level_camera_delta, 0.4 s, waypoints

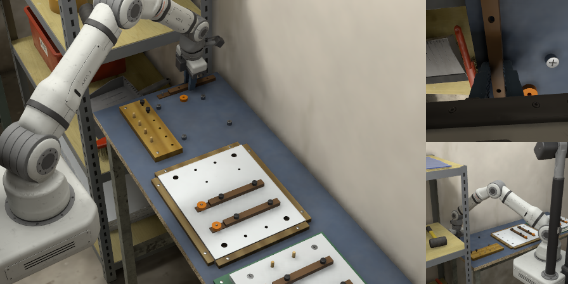R -69 1327 1729, -7 99 11, 48 13 -87, 17. Base. Camera 1344, 0 67 74, 100 0 0

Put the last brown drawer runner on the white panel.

R503460485500500500483 B500500500
